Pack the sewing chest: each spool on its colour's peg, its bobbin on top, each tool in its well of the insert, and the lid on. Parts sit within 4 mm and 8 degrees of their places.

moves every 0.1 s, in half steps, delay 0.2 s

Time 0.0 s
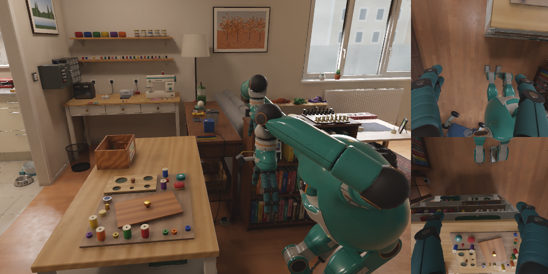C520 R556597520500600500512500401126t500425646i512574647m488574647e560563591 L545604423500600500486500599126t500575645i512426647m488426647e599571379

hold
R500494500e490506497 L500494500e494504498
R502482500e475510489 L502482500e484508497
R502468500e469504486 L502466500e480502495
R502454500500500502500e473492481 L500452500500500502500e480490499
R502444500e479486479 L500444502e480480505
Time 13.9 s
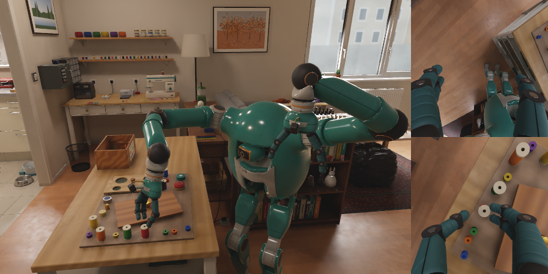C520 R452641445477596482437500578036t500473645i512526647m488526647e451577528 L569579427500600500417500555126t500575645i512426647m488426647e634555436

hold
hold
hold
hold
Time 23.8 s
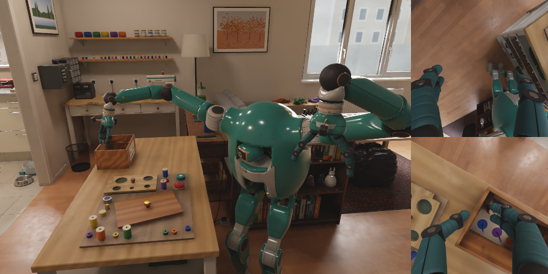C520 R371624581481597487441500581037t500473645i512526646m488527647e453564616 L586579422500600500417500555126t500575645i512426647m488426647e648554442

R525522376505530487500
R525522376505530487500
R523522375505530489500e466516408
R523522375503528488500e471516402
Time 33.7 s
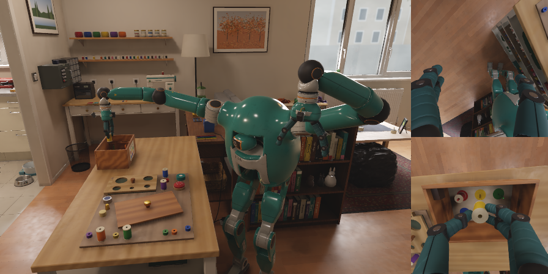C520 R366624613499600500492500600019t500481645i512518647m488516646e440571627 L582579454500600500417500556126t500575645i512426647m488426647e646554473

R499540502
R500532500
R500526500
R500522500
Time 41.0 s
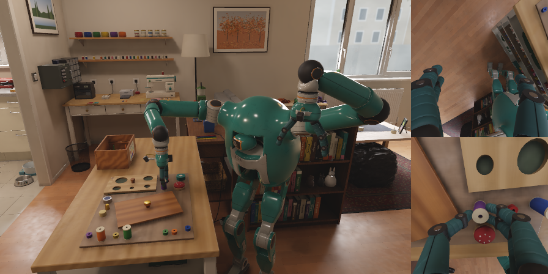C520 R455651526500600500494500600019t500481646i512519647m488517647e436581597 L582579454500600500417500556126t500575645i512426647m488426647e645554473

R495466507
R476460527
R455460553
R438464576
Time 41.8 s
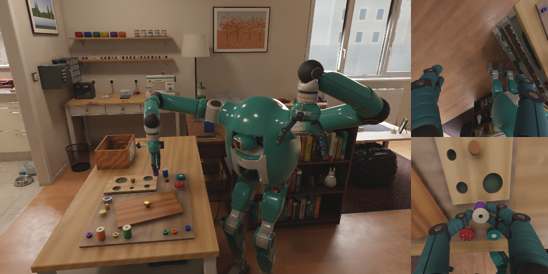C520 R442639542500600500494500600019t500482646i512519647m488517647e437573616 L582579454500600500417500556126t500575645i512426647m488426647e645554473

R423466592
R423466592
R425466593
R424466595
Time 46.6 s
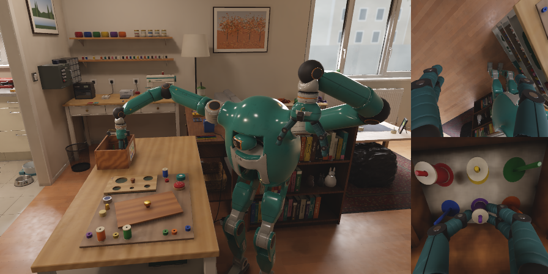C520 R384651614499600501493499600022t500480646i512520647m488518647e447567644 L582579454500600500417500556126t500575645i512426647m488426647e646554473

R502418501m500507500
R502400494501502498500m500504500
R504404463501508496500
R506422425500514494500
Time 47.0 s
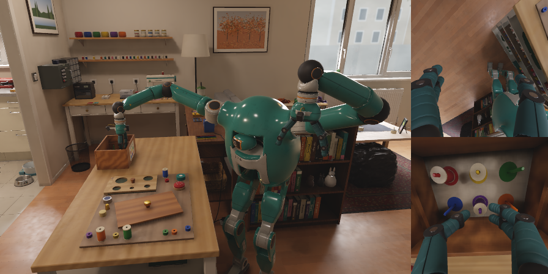C520 R384640614498600501493499600035t500473646i512525647m488526647e449564646 L582579454500600500417500556126t500575645i512426647m488426647e646554473

R509462394499526491500t500500499
R510498375499538487500
R511516369497544486500e458530415
R511522369497546486500e467524410
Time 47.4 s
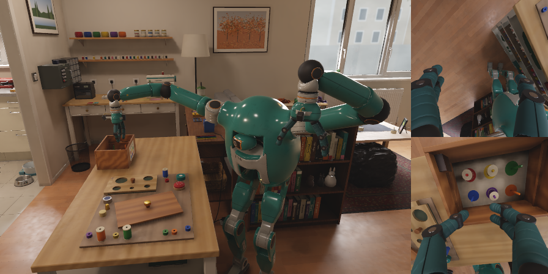C520 R385624600502600501505499600037t500472646i512526647m488527647e446566640 L582579454500600500417500556126t500575645i512426647m488426647e646554473

R511520367494548487500
R511520369492548486500
R510520371492548486500
R512522371492546488500
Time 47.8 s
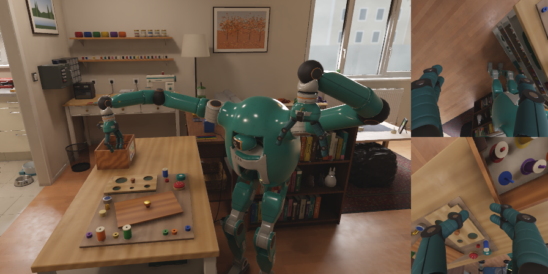C520 R387628571512599496538499592037t500472645i512526647m488527647e438572621 L582579454500600500417500556126t500575645i512426647m488426647e645554473

R512522371491546490500
R511522373491544490500
R510522381490536492500
R509522396493524497500
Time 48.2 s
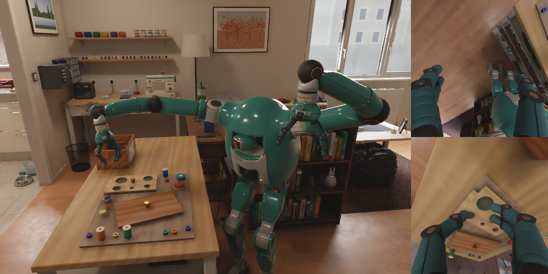C520 R390633543517597485568499574037t500472645i512526647m488527647e436578601 L582579454500600500417500556126t500575645i512426647m488426647e645554473

R507526428496514499500
R505530455
R499520480
R500508494499500502500
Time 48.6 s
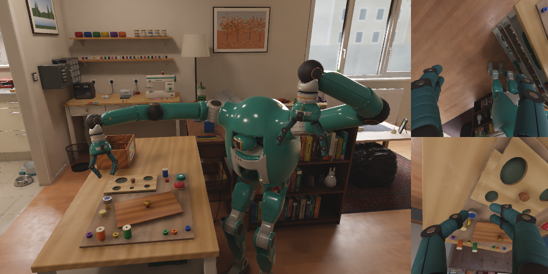C520 R392638521518596477581499559037t500472645i512526647m488527647e439583582 L582579454500600500417500556126t500575645i512426647m488426647e645554473

hold
R499500502
hold
hold
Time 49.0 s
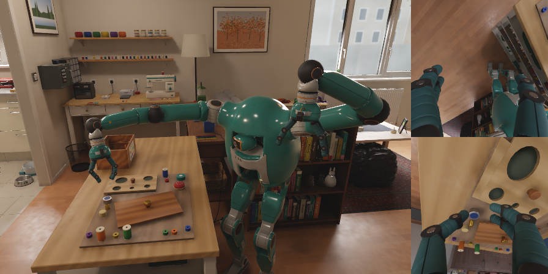C520 R392641518517596477581500558037t500472645i512526647m488527647e440584579 L582579454500600500417500556126t500575645i512426647m488426647e645554473

B501501500
B506504504
B516511511
B528519518
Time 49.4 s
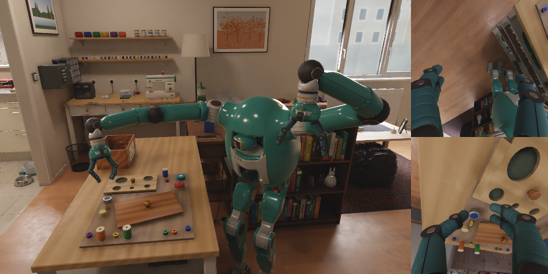C520 R392641518517596476581500558037t500472645i512526647m488527647e440584579 L582579454500600500417500556126t500575645i512426647m488426647e645554473

B537527524
B543531528
B545533530
B544532530
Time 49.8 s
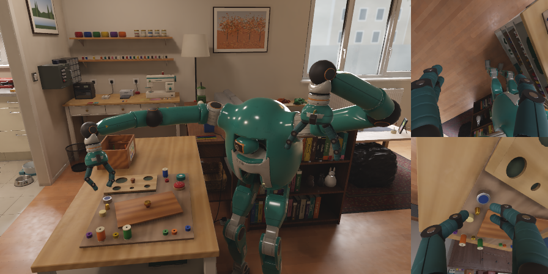C520 R396641496518596477578500562037t500472645i512526647m488527647e441584559 L589579442500600500415500552126t500575645i512426647m488426647e651554463

B540529528
B533524523
B525518516
B513509508
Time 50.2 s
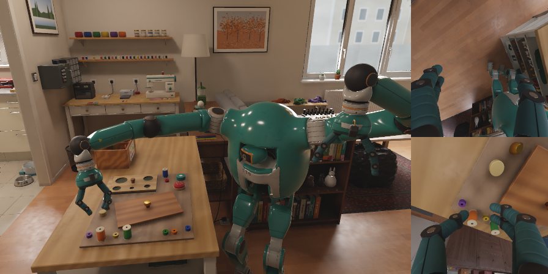C520 R404641461520596479573500568037t500472645i512526647m488527647e445584524 L601579422500600500411500545126t500575645i512426647m488426647e663554447

hold
hold
hold
hold
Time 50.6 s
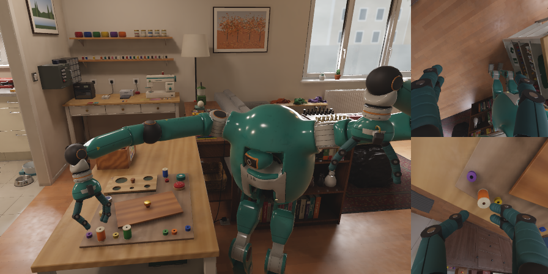C520 R410641443521596480570500571037t500472645i512526647m488527647e447584511 L609579412500600500409500541126t500575645i512426647m488426647e668554441

hold
hold
hold
R507512500
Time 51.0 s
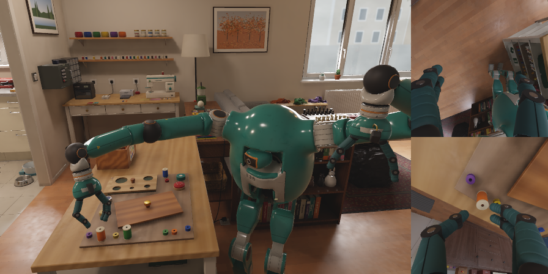C520 R410641444521596480570500571037t500472645i512526647m488527647e447584512 L608579413500600500409500541126t500575645i512426647m488426647e667554442

R515526495
R512536496
R505540499
R502536501
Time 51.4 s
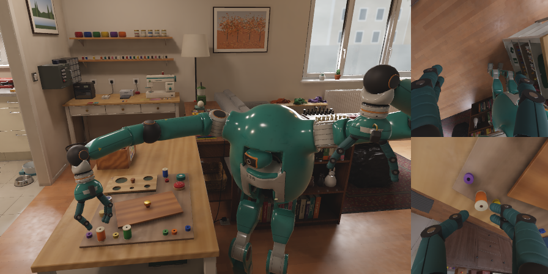C520 R411644443521596480570500571037t500472645i512526647m488527647e446585513 L608579413500600500409500541126t500575645i512426647m488426647e667554442

R501526498
hold
R500504500
hold
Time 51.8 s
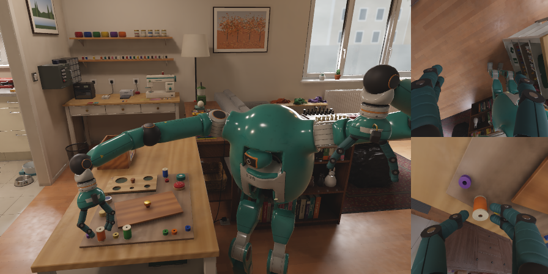C520 R412651443521596480570500571037t500472645i512526647m488527647e446589514 L608579413500600500409500541126t500575645i512426647m488426647e667554442

hold
Rt500504500i500495499m500495499
Ri500494499m500494499
Rt500504500m500495500
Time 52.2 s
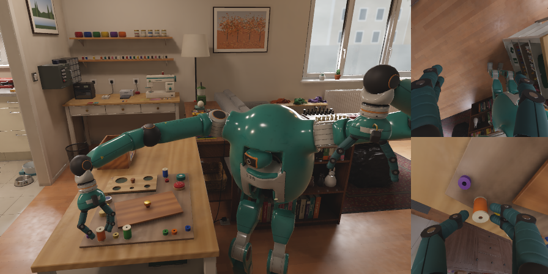C520 R412652443521596480570500571037t500472645i512526647m488527647e446589514 L608579413500600500409500541126t500575645i512426647m488426647e667554442

Rt500504500i500495500m500496500
Rt500504500i500496500m500496500
Rt500504500i500496500m500495500
Rt500499500i500501500m500496500
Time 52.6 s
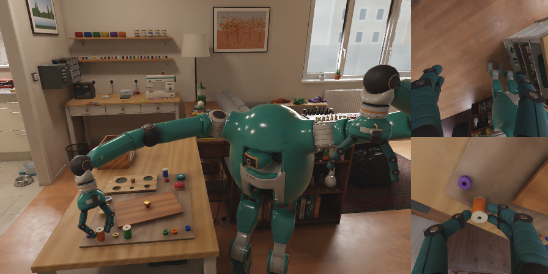C520 R412652443521596480570500571026t500477645i512520646m488521646e446589514 L608579413500600500409500541126t500575645i512426647m488426647e667554442

Rt500499500m500496500
Rm500495500
hold
Rm500499500
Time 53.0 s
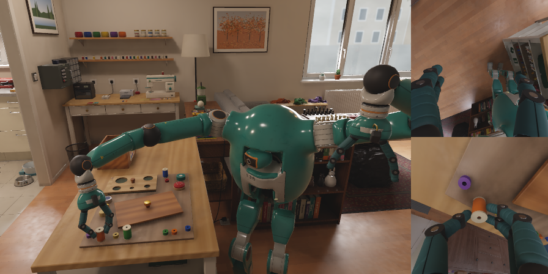C520 R412652443521596480570500571023t500477645i512520647m488516646e446589514 L608579413500600500409500541126t500575645i512426647m488426647e667554442

Rt500504499i500497499m500499499
Rt500506498i500496499m500498498
Rm500497499
R500496500t500505499i500496499m500496499
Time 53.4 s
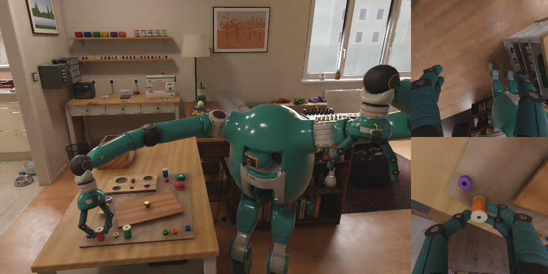C520 R412652443521596480570500571021t500478645i512519646m488514646e446589514 L608579413500600500409500541126t500575645i512426647m488426647e667554442

R499480502t500505499i500495499
R497464510500498500500t500506498i500494498m500495498
R487460537500488500500
R475462564500474500500t500507498i500494498
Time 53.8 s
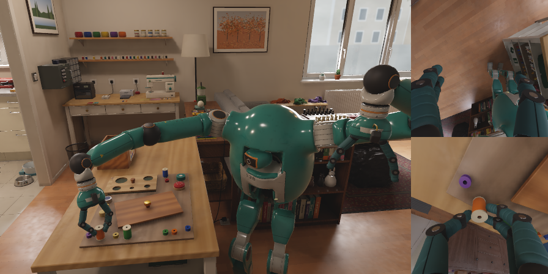C520 R412649443521596480570500571019t500480645i512519646m488513646e445588514 L608579413500600500409500541126t500575645i512426647m488426647e667554442

R470468573499458502500
R473474568500448500500i500493498m500495499
R475478564500444500500t500507498
R478480559500442500500t500508497
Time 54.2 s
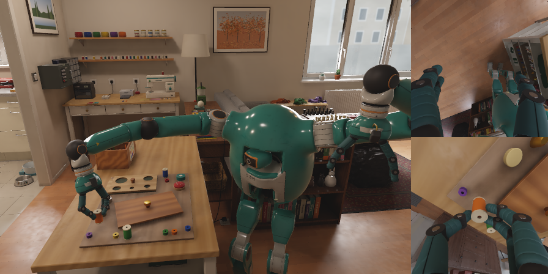C520 R407641457524596485552501586018t500480645i512519646m488513646e442584521 L608579413500600500409500541126t500575645i512426647m488426647e667554442

R477480561502440501500i500492498m500494498
R478482559501442503500t500509497
R477480557499442502500
R475480560502442501500t500509497i500491497
